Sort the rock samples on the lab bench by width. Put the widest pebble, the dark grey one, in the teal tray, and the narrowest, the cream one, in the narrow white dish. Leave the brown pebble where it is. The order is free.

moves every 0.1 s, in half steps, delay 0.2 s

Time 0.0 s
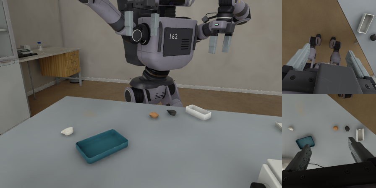C520 R502505410500600499582500557094e445465451 L592522456500600499419500442094e637478511

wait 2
R499502497499504497500
R498504495498508495500
R495506491498512490500e487506509
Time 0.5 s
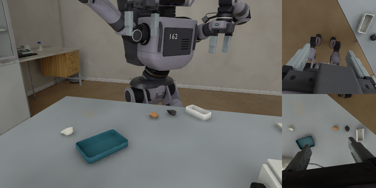C520 R502505410501600499583500556094e445465451 L592522456500600499418500442094e637478511

R495510487498518486500e480510513
R496512485495524482500e476516513
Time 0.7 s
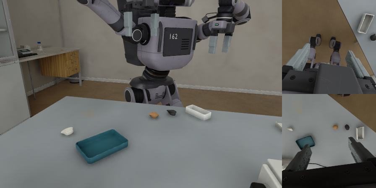C520 R502505409502600499584499554094e444465451 L592522456500600499418500442094e637478511

R496514480495528478500e471522514
R498516477495530473500e470526516
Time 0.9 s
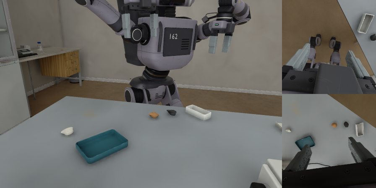C520 R502506407509600497588494547094e442466452 L592522456500600499418500442094e637478511

R500518473497534470500e468532515
R504522473499536466500e466538515
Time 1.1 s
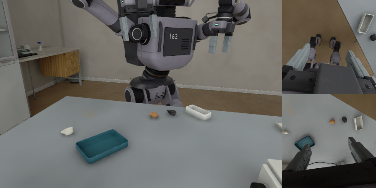C520 R501508405517598494592487538094e439468454 L592522456500600499418500442094e637478511

R510522471501538462500e467542513
R517522470504540460500e469548509
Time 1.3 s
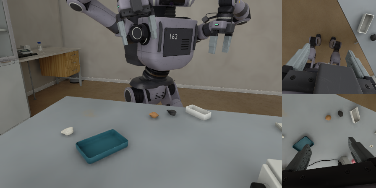C520 R501510402527596491593476526094e436472455 L592522456500600500418500442094e637478511

R521526470507540459500e473554505
R523536476512538461500e476562499
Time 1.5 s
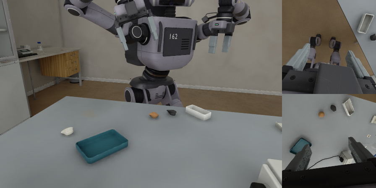C520 R502512399539591487592463513094e432476457 L592522456500600499418500442094e637478511

R520554486524536469500e483568489
R520576501536534482500e494574477
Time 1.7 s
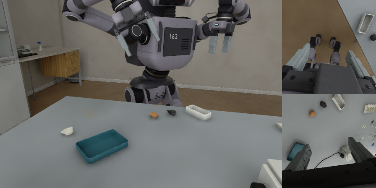C520 R505515396550585483586449499094e430481457 L592522456500600499418500442094e637478511

R522598515542530496500e506578465
R531606527546524507500e515578456
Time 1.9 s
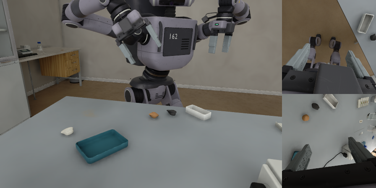C520 R506520395556581484581442487094e428489456 L592522456500600499418500442094e637478511

R540604536544520515500
R548594539539518521500e540562446 Le500500500
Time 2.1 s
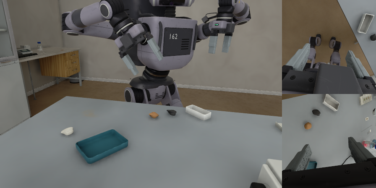C520 R509532397556583492576445465094e428497453 L592522456500600499419500442094e637478511

R551584541532516525500e547552445
R554568540524512528500e557536443
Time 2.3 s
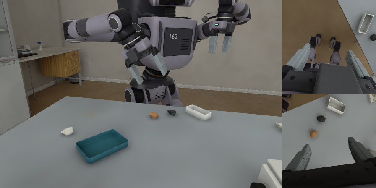C520 R513541400552585500576453455094e431504448 L592522456500600499419500442094e637478511

R550562538518510531500e560528447
R546550534510510534500e560518451
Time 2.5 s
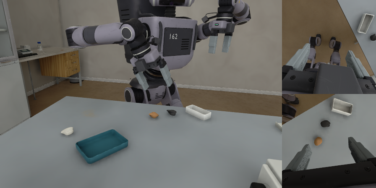C520 R520552405543590509577469444094e436510442 L592522456500600499418500442094e637478511

R540540528504510533500e560508456
R535530524497508530500e557498461
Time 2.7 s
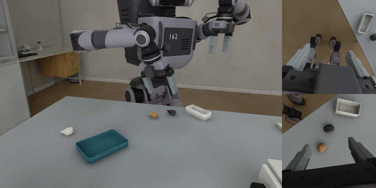C520 R525558409532594513578482440094e442513436 L592522456500600500418500442094e637478511

R530522517494508526500e554492467
R525516512491508522500e549492473
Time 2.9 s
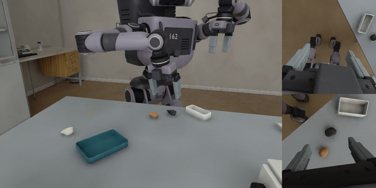C520 R529562412521597513577491437094e449514432 L592522456500600499418500442094e637478511

R521510508488508519500e545488477
R517508506488506516500e536486482
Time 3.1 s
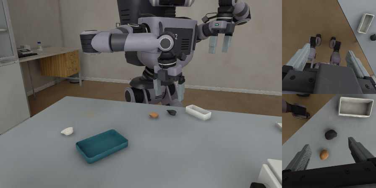C520 R532564414513599510576497435094e454513428 L592522456500600500418500442094e636479511

R514504503489504513500e529484486
R510502503493504510500
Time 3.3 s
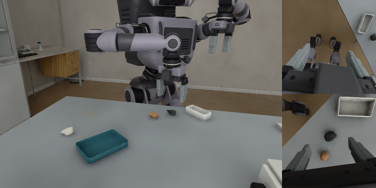C520 R534565414508599507575499434094e459512426 L592522456500600499418500442094e637478511

R506500501495502506500
hold
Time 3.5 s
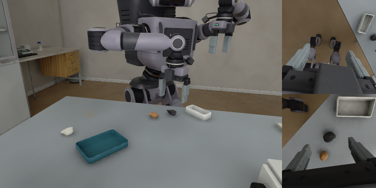C520 R536565415502600502574500432094e462511424 L592522456500600500419500442094e636479511

hold
hold
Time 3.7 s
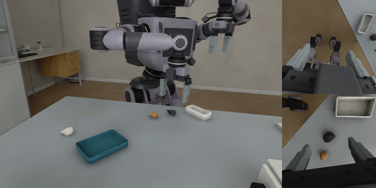C520 R536565415500600500573500432094e464510423 L592522456500600500419500442094e636479511

R498516499500500500470
R498532499
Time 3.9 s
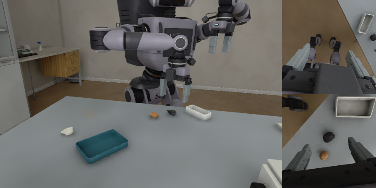C520 R536565415500600500573500432094e465510423 L592522456500600499419500442094e636479511

R498550499
R501556498
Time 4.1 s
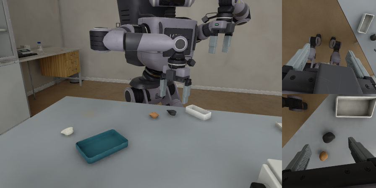C520 R536567415500600500573500432094e465510423 L592522456500600499418500442094e636479511

R500554500
R500544500
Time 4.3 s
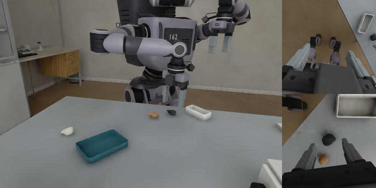C520 R536571415500600500573500432064e465512423 L592522456500600499418500442094e636479511

R500530500
R500520500
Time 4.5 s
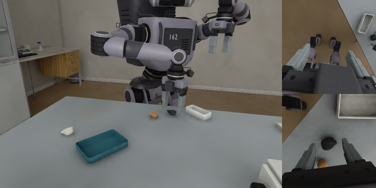C520 R536577414500600500573500432064e465514423 L592522456500600499418500442094e636479511

R500512500
hold
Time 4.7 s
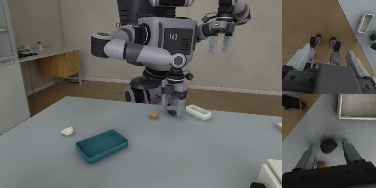C520 R536581414500600500573500432064e465516423 L592522456500600499418500442094e636479511

hold
R500500500500500500460
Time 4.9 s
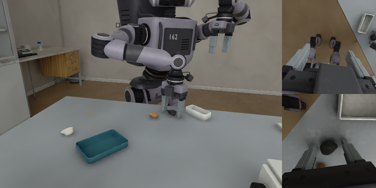C520 R536582414500600500573500432064e465516423 L592522456500600499418500442094e636479511

R500500500500500500460
R500500500500500500460
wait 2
R500500500500500500460
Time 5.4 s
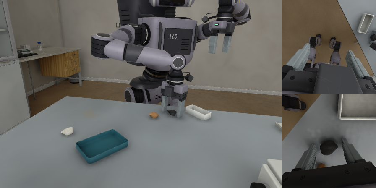C520 R536582414500600500573500432064e465516423 L592522456500600499418500442094e636479511

R500500500500500500490
R500500500500500500490
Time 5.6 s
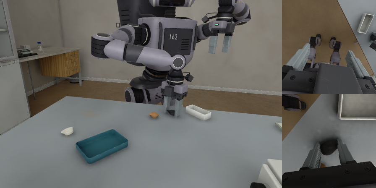C520 R536582414500600500573500432042e465516423 L592522456500600499419500442094e636479511

R500500500500500500490
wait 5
R500482500
R500464500500502500500
R495448496500508500500
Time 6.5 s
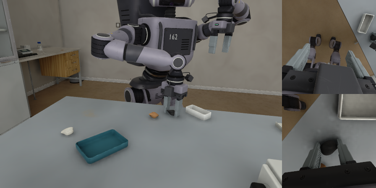C520 R536582414500600500573500432042e465516423 L592522456500600499418500442094e636479511

R488444488500516500500e490474502
R470454470500524500500e476476508
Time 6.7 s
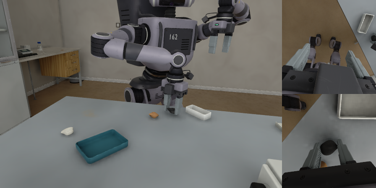C520 R536579414500600500573500431042e465515423 L592522456500600500418500442094e636479511

R451468454500532500500e462480515
R438484440500536500500
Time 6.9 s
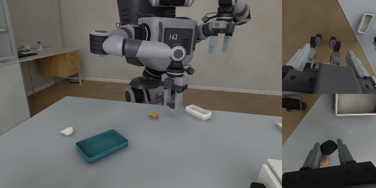C520 R535573413500600500569500428042e464513424 L592522456500600500418500442094e636479511

R431492432500538500500
R430498430500538500500
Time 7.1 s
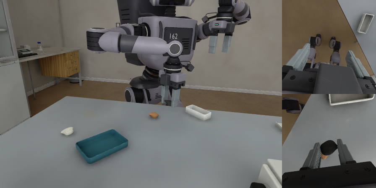C520 R530569409500600500561500421042e460511425 L592522456500600499418500442094e637478511

R428500429500538500500
R428500429499540502500
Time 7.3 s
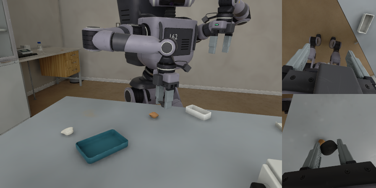C520 R523568402500600500549500413042e455510427 L592522456500600499419500442094e637479511

R427502431499540502500
R429502432500538500500
